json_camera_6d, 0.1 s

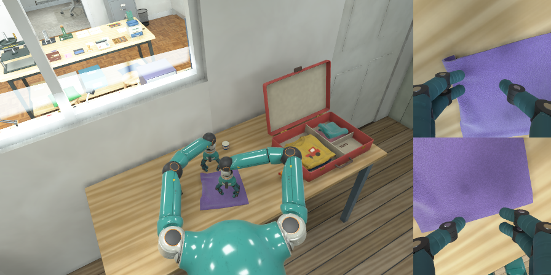R 115 299 1521, 9 73 67, 99 3 -16, 47, tips 0 -32 145, 12 32 146, -12 32 146. L 32 181 1667, 8 74 67, 99 3 -15, 47, tips 0 33 145, 12 -32 146, -12 -32 146. Base. Camera 1334, -9 -74 -67
{"right": {"position": [0.115, 0.299, 1.521], "rotation": [0.140, -0.680, 0.720, 0.986, 0.031, -0.163], "gripper": 0.047, "thumb": [0.000, -0.032, 0.145], "index": [0.012, 0.032, 0.146], "middle": [-0.012, 0.032, 0.146]}, "left": {"position": [0.032, 0.181, 1.667], "rotation": [0.137, -0.677, 0.723, 0.987, 0.034, -0.155], "gripper": 0.047, "thumb": [0.000, 0.033, 0.145], "index": [0.012, -0.032, 0.146], "middle": [-0.012, -0.032, 0.146]}, "base": [0.000, 0.000, 0.000]}

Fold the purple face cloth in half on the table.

{"right": {"position": [0.104, 0.319, 1.534], "rotation": [-0.016, -0.683, 0.731, 0.996, -0.075, -0.047], "gripper": 0.047, "thumb": [0.000, -0.032, 0.145], "index": [0.012, 0.032, 0.146], "middle": [-0.012, 0.032, 0.146]}, "left": {"position": [0.045, 0.193, 1.687], "rotation": [-0.019, -0.673, 0.739, 0.997, -0.071, -0.039], "gripper": 0.048, "thumb": [0.000, 0.033, 0.145], "index": [0.012, -0.032, 0.146], "middle": [-0.012, -0.032, 0.146]}, "base": [0.000, 0.000, 0.000]}
